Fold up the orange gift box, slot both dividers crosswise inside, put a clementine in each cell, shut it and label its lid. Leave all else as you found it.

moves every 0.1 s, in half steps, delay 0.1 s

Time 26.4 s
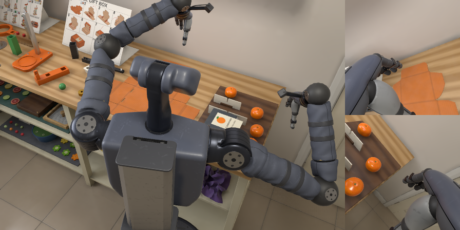C545 R618709465500600500515500599096t515488623i521606624m504606625r487607622l472604602e624718386 L518671543500600500485500401096t515512623i521394624m504394625r487393622l472396602e444657496

hold
R500494500 L500494500
R500482500e500482500 L500482500e500482500
R500468500e499468498 L500468500e498466501
R499456498e500456500 L499456498e500458500
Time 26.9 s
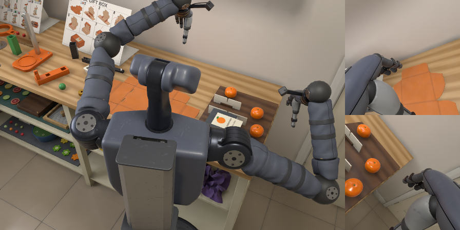C545 R618706465500600500515500599096t515488623i521606624m504606625r487607622l472604602e624716387 L518668544500600500485500401096t515512623i521394624m504394625r487393622l472396602e444655496

R497446499e503450503 L499446498e504454499
R500448500e503452503 L500448500e504452499
R500458500e500458500 L500458500e500456500
R500462500e499460498 L498462501e498460501
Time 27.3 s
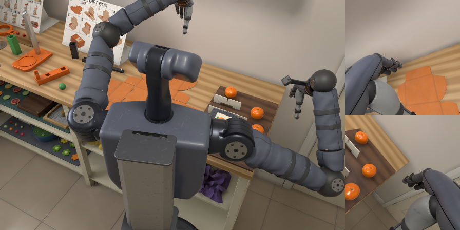C545 R618695465500600500515500599096t515488623i521606624m504606625r487607622l472604602e625706387 L518657543500600500485500401096t515512623i521394624m504394625r487393622l472396602e445645495

R498462501e500462500 L498462501e498462501
R498462501e500462500 L500462500e500462500
R500468500e497468497 L500470500e497466503
R500484500e494482496 L500484500e494480502
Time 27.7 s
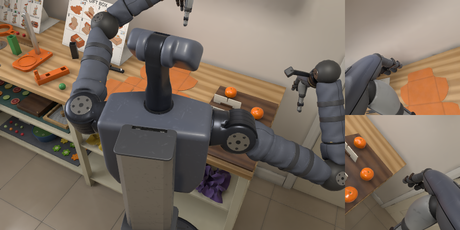C545 R618687465500600500515500599096t515488623i521606624m504606625r487607622l472604602e625697387 L518649544500600500485500401096t515512623i521394624m504394625r487393622l472396602e444636495

hold
R500500500 L500500500
hold
hold
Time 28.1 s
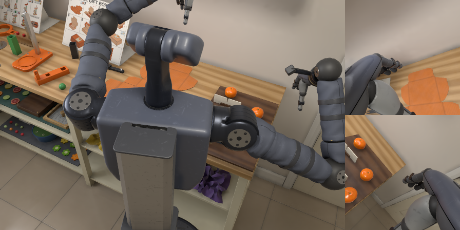C545 R618686465500600500515500599096t515488623i521606624m504606625r487607622l472604602e624695386 L518648544500600500485500401096t515512623i521394624m504394625r487393622l472396602e444634496

hold
B500500498
B500500492
B500500484
B500500476
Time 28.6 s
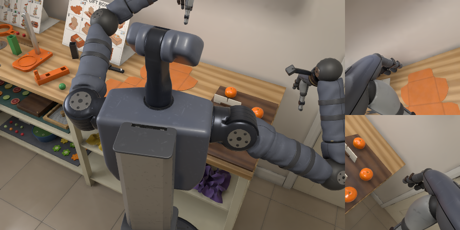C545 R618686464500600500516500599096t515488623i521606624m504606625r487607622l472604602e624695385 L519648543500600500484500401096t515512623i521394624m504394625r487393622l472396602e445633496

R503500497 B500500469
B500500462
L502500499 B500500455
B500500449
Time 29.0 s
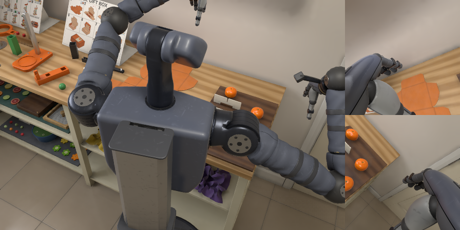C545 R625686452500600500525500597096t515488623i521606624m504606625r487607622l472604602e623695373 L533648540500600500475500403096t515512623i521394624m504394625r487393622l472396602e455633500

B500500444
R501500497 L501498497 B500500439
L501498497 B500500435
B500500430
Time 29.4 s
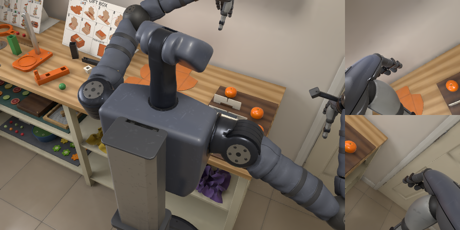C545 R633686428500600500541500591096t515488623i521606624m504606625r487607622l472604602e617695351 L557648531500600500459500409096t515512623i521394624m504394625r487393622l472396602e474633505

R499498498 B500500426
B500500423
B500500421
B500500419
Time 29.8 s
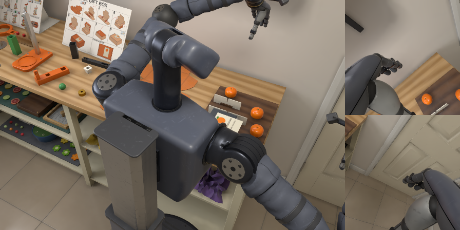C545 R637686395500600500560500580096t515488623i521606624m504606625r487607622l472604602e605695324 L587648512500600500440500420096t515512623i521394624m504394625r487393622l472396602e499633506

L500500500 B500500418
B500500418
B500500419
B500500420
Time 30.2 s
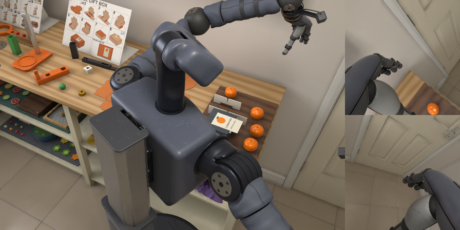C545 R633686359500600500578500562096t515488623i521606624m504606625r487607622l472604602e584695298 L614648485500600500422500438096t515512623i521394624m504394625r487393622l472396602e527633500

B500500421
B500500423
B500500426
B500500430
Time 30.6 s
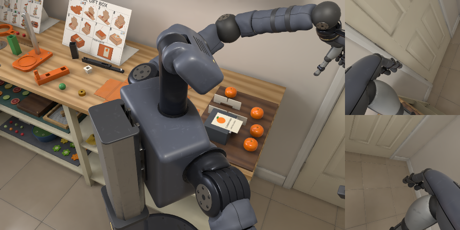C545 R620686325500600500591500541096t515488623i521606624m504606625r487607622l472604602e558695278 L632648452500600500409500459096t515512623i521394624m504394625r487393622l472396602e552633488

B500500435
L498498502 B500500440
B500500445
R500500502 B500500451
